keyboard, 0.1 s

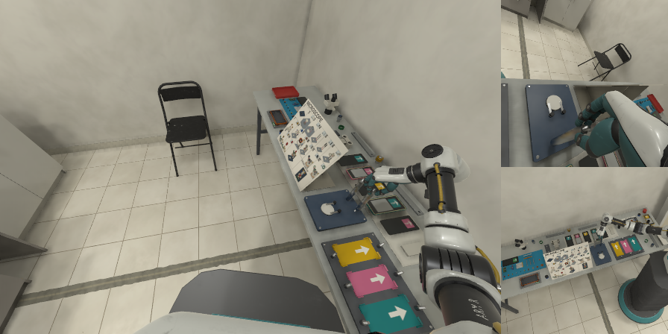R 471 596 387, 0 100 1, -83 -1 56, 10, tips 15 32 124, 25 55 126, 6 59 126, -10 43 56, -22 42 51. Base. Camera 783, 0 76 65, 100 0 0

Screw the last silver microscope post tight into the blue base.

> d1 f1 w1 i1 j1 x10
